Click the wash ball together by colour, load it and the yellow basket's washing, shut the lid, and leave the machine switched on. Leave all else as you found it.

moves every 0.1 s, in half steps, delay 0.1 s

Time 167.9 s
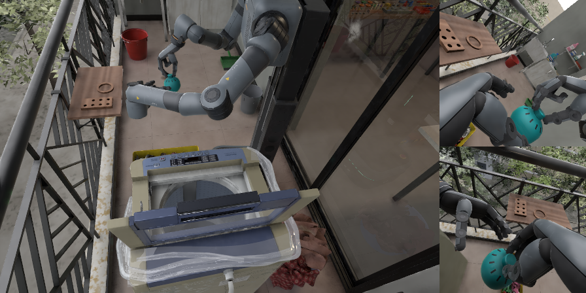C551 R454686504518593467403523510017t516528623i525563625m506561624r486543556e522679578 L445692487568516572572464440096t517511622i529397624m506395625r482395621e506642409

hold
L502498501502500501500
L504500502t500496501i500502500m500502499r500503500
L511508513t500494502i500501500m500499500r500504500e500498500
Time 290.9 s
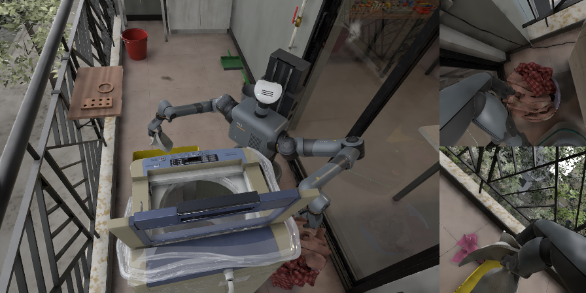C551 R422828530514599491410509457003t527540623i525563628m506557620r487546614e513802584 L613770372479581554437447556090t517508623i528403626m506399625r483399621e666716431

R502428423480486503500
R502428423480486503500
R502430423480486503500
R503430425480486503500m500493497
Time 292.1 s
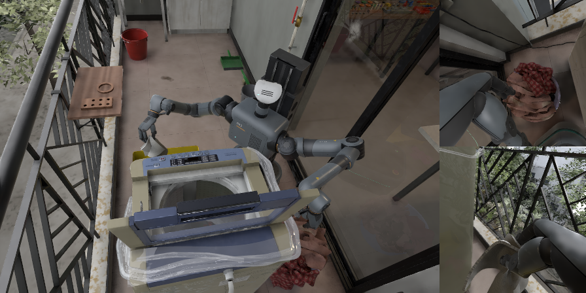C551 R425779479515589457428479433002t528540623i525563628m506554619r487546614e483800566 L613770372479581554437447556090t517508623i528403626m506399625r483399621e666716431

R519414441485490506500
R524414444487492506500
R528412449489494505500
R531410452491494505500
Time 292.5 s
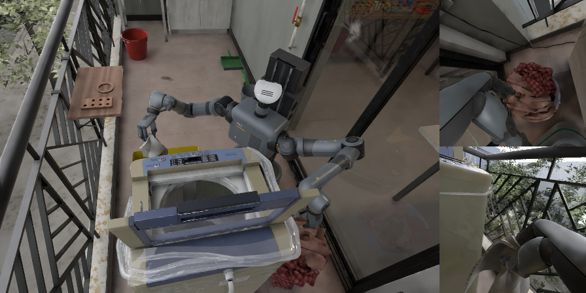C551 R430760466514585450434470431001t528541623i525563628m506554619r487546614e472793559 L613770372479581554437447556090t517508623i528403626m506399625r483399621e666716431

R532408456493496504500
R535408460493496506500
R535408462491496506500
R535408462491496505500
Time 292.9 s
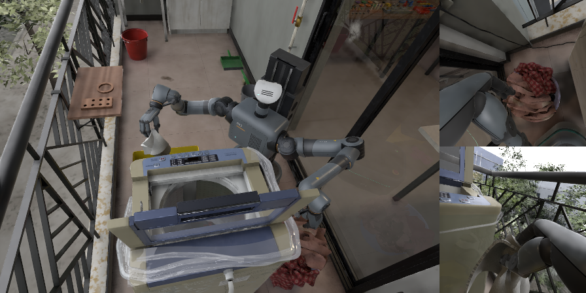C551 R437740457513583446437464431001t529541623i525563628m506554619r487546614e462781552 L613770372479581554437447556090t517508623i528403626m506399625r483399621e666716431

R535406462493496504500m500493496
R537408461493496506500
R537408461493498506500
R536408464493498504500
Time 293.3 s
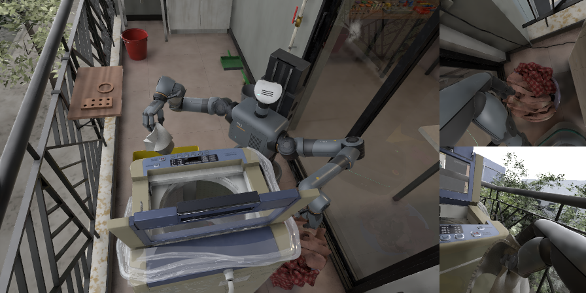C551 R444722449511581443440460431001t529541623i525563628m506554619r487546614e456770547 L613770372479581554437447556090t517508623i528403626m506399625r483399621e666716431

R536406464493496504500
R537406461491496506500
R537406461491496506500
R537406461493496504500
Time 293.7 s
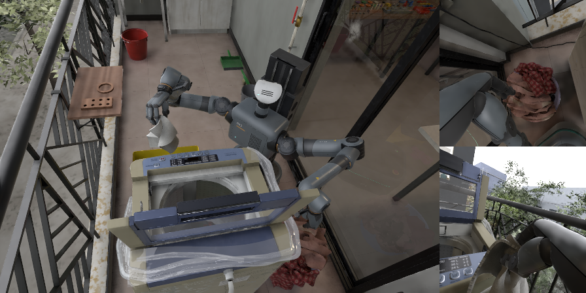C551 R453699439510579439444454431001t529541623i525563628m506553619r487546614e452748536 L613770372479581554437447556090t517508623i528403626m506399625r483399621e666716431

R537406461493496504500
R537408461491496506500
R540412456491496506500
R547420450493496506500
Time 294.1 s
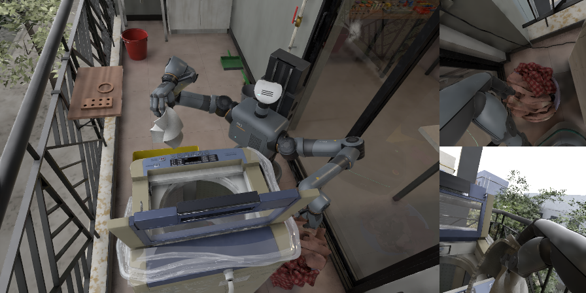C551 R461679430509576436448449432001t529541623i525563628m506553619r487546614e453733522 L613770372479582554437447556090t517508623i528403626m506399625r483399621e666716431

R554434440495494505500
R560454430498492507500
R564482421502490506500
R565506418503490505500
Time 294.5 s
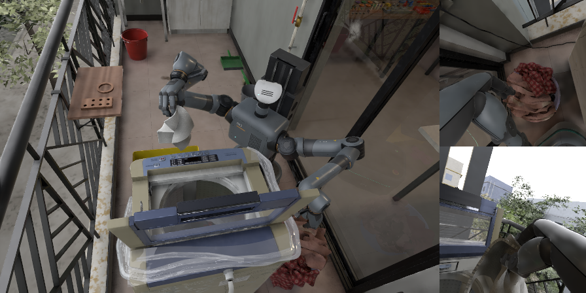C551 R474669415510577436454447429000t529541623i525563628m506553619r487546614e458723506 L613770372479581554437447556090t517508623i528403626m506399625r483399621e666716431

R562526421505490503500
R560540424507490502500m500493496
R559550426507490502500
R555554427507490502500
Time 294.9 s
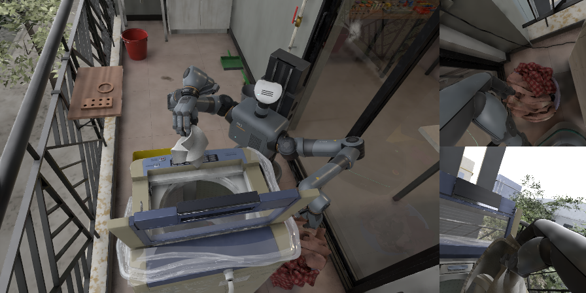C551 R486676400512580441460449423000t530541623i525563628m506552618r487546614e462722497 L613770372479581554437447556090t517508623i528403626m506399625r483399621e666716431

R550558431507492502500
R545560436507494502500
R537562445504494501500e508516477
R531564452e504522482
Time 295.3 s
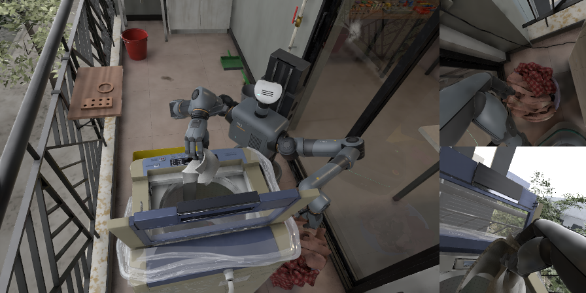C551 R498691383514583447466454418000t530541623i525563628m506552618r487546614e467726486 L613770372479581554437446556090t517508623i528403626m506399625r483399621e666716431

R524566458500498500500
R522570459
R520572459
R519572462
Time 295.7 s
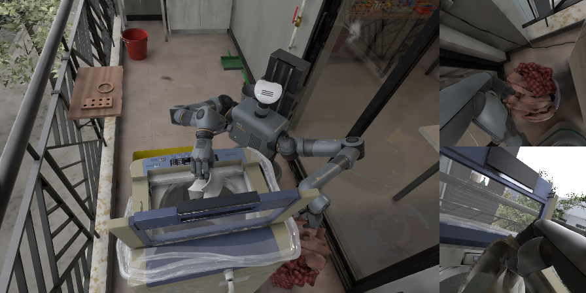C551 R503706374515583447467454418000t530541623i525563628m506552618r487546614e467733482 L613770372479581554437446556090t517508623i528403626m506399625r483399621e666716431

R514562467
R512548474
R507528486m500494496
hold
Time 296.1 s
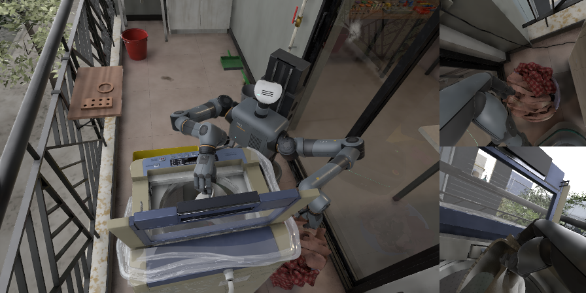C551 R505716369515583447466454418000t530541623i525563628m506552618r487546614e468738480 L613770372479581554437446556090t517508623i528403626m506399625r483399621e666716431

hold
hold
hold
hold
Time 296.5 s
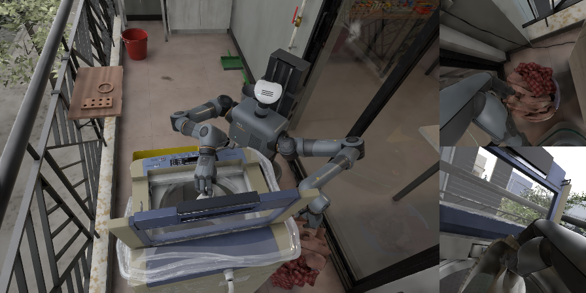C551 R505717368515583447466454418000t530541623i525563628m506552618r487546614e468739480 L613770372479581554437446556090t517508623i528403626m506399625r483399621e666716431

R498498501
hold
hold
hold
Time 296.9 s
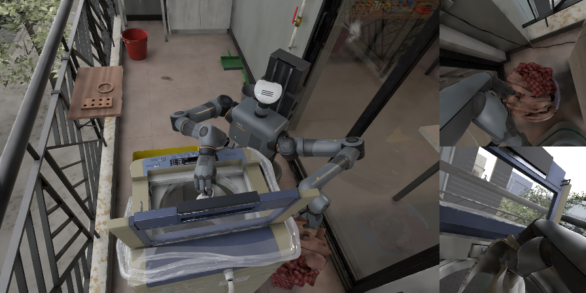C551 R505716368515583447466454418000t530541623i525563628m506552618r487546614e468739480 L613770372479581554437446556090t517508623i528403626m506399625r483399621e666716431

hold
hold
hold
hold
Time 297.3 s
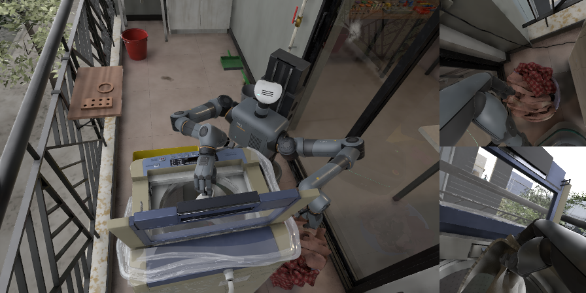C551 R505716368515583447466454418000t530541623i525563628m506552618r487546614e468739480 L613770372479581554437446556090t517508623i528403626m506399625r483399621e666716431

Rt494498501i500502500m500499501r500505503
Rt493491501i500504500m500507504r499507504
Rt492485503i501509501r499507504
Rt493481503i501509501m500508504r499508503
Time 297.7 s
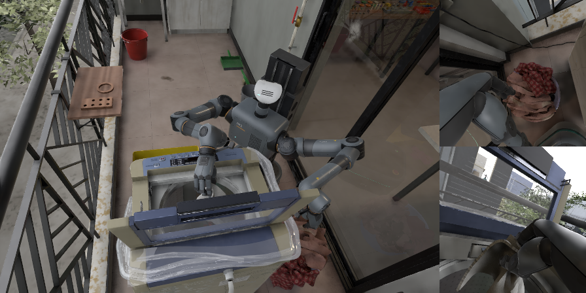C551 R505716368515583447466454418011t525534624i525567628m506556621r487553618e468739480 L613770372479581554437446556090t517508623i528403626m506399625r483399621e666716431

Rt495480502i501509501m500508503r499508503
Rt497480500i501509500m500508503r499508503
Rt497480499i501509500m500508503r499508503
Rt497481498i501509500m500508503r499508502
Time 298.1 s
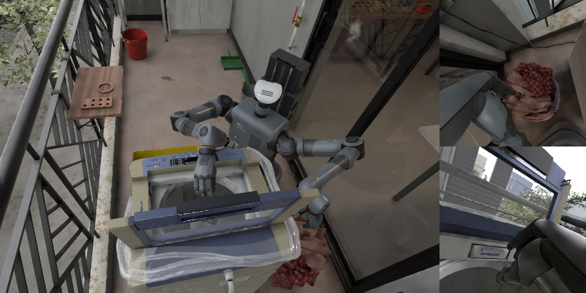C551 R505716368515583447467454418046t520510626i526579629m506566625r486562622e468739480 L613770372479581554437446556090t517508623i528403626m506399625r483399621e666716431

Rt498485498i501509499m500508502r499508502
Rt498488498i501508499m500509502r499508502
Rt499490498i501506500m500509502r499509502
Rt499491498m500509502r499509501
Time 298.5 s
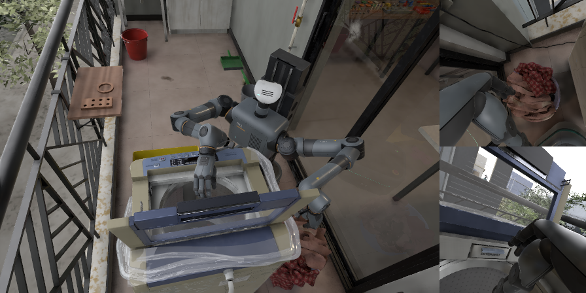C551 R505716368515583447467454418073t518492624i527588628m506576628r485572624e468739480 L613770372479581554437446556090t517508623i528403626m506399625r483399621e666716431

Ri501506499m500509501r499509501
Ri501509498m500508500r499509501
Ri501509498m500507500r499509500
Ri501507498m500507499r499509500
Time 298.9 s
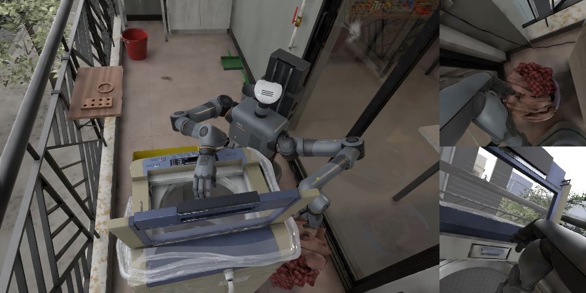C551 R505716368515583447467454418086t517487622i528595627m506585629r484582625e468739480 L613770372479581554437446556090t517508623i528403626m506399625r483399621e666716431

Ri500505499m500507499r499509500
R497500505i500505499m500507499r499509499
R484496525501502502500i501505498m500507499r499509499
R467490548501506502500i501506498m500507499r499508499
